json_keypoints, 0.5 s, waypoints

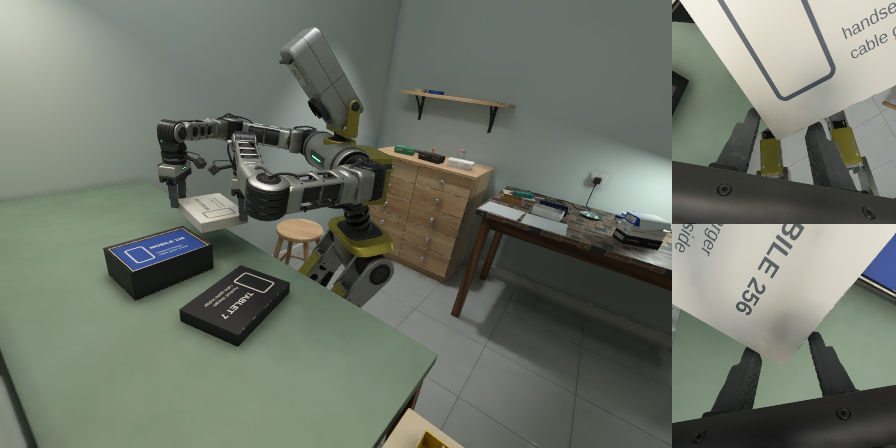R 514 -100 125, 0 -1 -100, 39 92 0, 45. L 334 25 125, -1 0 -100, -40 -92 0, 43. Base. Camera 474 932 526, -40 -82 -41, -91 39 11
{"right": {"points": [514.2, -98.9, 245.5, 501.9, -129.3, 125.6, 527.0, -69.8, 125.4]}, "left": {"points": [334.5, 25.0, 245.0, 321.3, -3.3, 125.0, 346.0, 54.3, 125.1]}, "base": [0.0, 0.0, 0.000]}

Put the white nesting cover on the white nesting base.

{"right": {"points": [519.6, -93.7, 248.1, 498.7, -117.9, 128.1, 539.4, -68.4, 128.2]}, "left": {"points": [382.8, 71.4, 247.7, 362.8, 47.0, 127.6, 403.5, 96.6, 127.9]}}
